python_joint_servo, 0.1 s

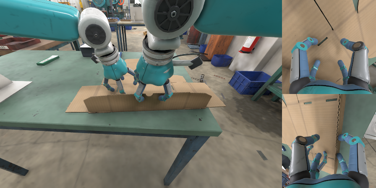R joints 65 24 -73 108 47 -93 -44, 412 -30 76, 36 1 -93, -68 69 -25, 67, tips 0 -40 123, 39 0 123, 0 40 123, -40 0 123. L joints 67 32 -78 89 61 -64 -94, 501 70 26, 26 -17 -95, 95 22 22, 79, tips 0 46 123, 46 0 124, 0 -47 124, -46 0 123. Torso joints 485. Base. Head 0 40. Camera 160 0 269, 77 0 -64, 0 -100 0
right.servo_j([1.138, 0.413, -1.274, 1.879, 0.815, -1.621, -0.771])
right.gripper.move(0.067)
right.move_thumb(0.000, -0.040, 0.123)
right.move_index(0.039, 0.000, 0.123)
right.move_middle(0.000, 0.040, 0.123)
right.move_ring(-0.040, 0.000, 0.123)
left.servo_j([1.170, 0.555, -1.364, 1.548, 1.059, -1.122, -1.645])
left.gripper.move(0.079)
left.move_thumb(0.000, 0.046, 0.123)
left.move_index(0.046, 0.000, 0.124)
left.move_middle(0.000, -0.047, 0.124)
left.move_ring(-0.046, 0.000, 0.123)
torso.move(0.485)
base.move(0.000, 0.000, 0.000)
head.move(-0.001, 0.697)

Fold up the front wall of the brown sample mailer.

right.servo_j([1.147, 0.415, -1.262, 1.826, 0.835, -1.593, -0.815])
right.gripper.move(0.052)
right.move_index(0.038, 0.000, 0.123)
right.move_middle(0.000, 0.034, 0.123)
left.servo_j([1.158, 0.547, -1.380, 1.535, 1.049, -1.116, -1.654])
left.gripper.move(0.103)
left.move_index(0.049, 0.000, 0.124)
left.move_middle(0.000, -0.070, 0.121)
